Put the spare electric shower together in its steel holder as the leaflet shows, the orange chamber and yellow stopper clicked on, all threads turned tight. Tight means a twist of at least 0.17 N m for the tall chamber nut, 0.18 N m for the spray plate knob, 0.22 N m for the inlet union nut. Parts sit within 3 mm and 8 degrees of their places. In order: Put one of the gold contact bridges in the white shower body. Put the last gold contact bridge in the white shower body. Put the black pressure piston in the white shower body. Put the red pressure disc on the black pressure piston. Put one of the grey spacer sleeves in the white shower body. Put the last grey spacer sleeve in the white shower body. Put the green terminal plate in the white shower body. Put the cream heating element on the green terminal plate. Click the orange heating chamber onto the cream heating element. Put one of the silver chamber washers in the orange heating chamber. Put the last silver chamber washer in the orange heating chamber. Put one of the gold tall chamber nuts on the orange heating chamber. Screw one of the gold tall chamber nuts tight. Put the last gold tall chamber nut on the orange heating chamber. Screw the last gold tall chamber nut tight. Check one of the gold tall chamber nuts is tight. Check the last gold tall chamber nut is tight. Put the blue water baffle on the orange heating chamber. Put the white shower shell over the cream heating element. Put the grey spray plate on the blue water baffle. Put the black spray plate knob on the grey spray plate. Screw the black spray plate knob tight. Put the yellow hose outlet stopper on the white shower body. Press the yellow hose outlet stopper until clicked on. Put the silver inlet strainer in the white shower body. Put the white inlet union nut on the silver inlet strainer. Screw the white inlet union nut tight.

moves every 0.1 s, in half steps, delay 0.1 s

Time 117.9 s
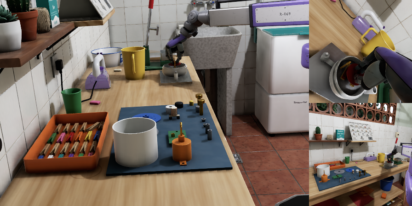C519 R522608722500600509400500499009t514534621i523559622m506558623r492529563l483531556e568555705

hold
R500500498498500502500
R500504498496500504500
R500510498
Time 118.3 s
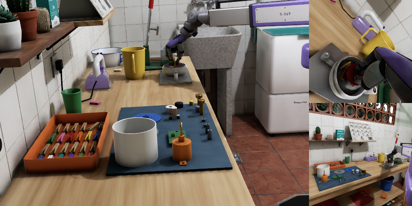C519 R522608722500600508400500499009t514534622i523559622m506558623r492529563l483531556e568555705

R500516498
R500518498
R500516498
hold
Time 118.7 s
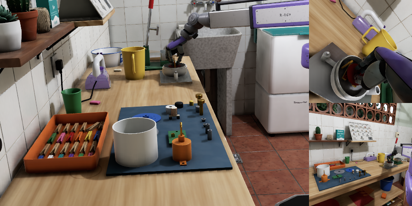C519 R522611722498600506400498499009t514534622i523559622m506558623r492529563l483531556e569559705

hold
hold
Rt500507498i500497499m500496498r500500499
Rt500502500i500499500m500499500r500500499
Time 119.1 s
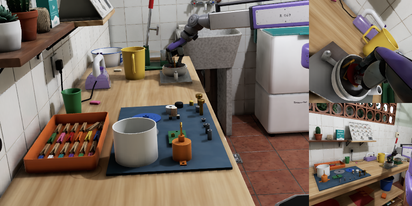C519 R522612722498600507400498499009t514534622i523559622m506558623r492529563l483531556e569559705

Rt500499500i500501500m500501500r499500500
Rr499500500
Rt500500499i500501500r500500499
Rt500499499i500501500m500501499r501500500
